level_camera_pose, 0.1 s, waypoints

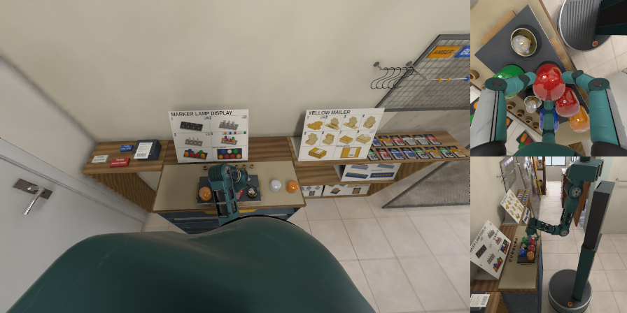R 9 711 297, 0 100 0, -87 0 -49, 48, tips 0 -32 151, 29 17 152, -28 16 151. Base. Head 25 55. Camera 801, 0 82 57, 100 0 0
R502678324500600500413500451048t500500500i500500500m500500500 B500500500 E500500

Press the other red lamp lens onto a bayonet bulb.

R502678324500600500413500450034t500530485i463478476m537479476
